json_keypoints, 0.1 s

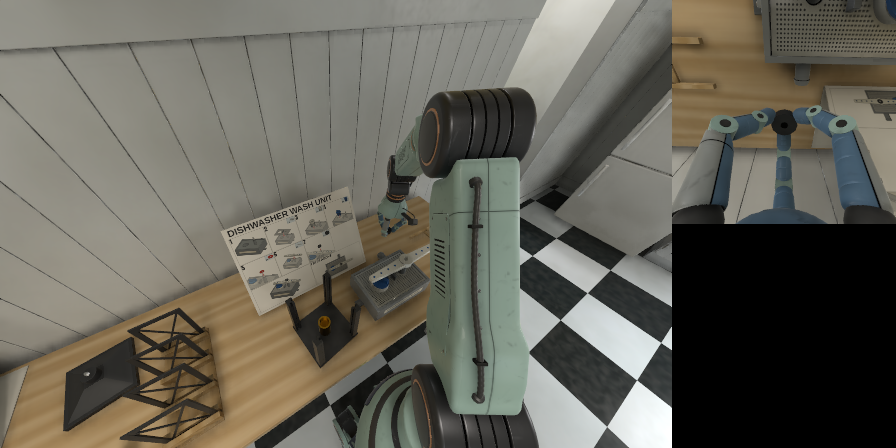R 428 -271 136, 1 -1 -100, 49 87 0, 23, tips 0 -19 146, 17 10 146, -17 9 146. Base. Camera 42 169 724, 61 -35 -71, -50 -86 0
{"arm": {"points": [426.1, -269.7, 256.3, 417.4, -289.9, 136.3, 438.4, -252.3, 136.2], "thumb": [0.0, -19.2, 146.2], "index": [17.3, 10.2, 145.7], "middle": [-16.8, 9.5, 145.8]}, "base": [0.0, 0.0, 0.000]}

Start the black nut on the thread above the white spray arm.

{"arm": {"points": [384.6, -259.6, 280.5, 383.5, -274.3, 160.6, 387.6, -246.5, 160.4], "thumb": [0.0, -6.4, 140.6], "index": [1.7, 1.2, 137.9], "middle": [-1.6, 1.6, 137.6]}}
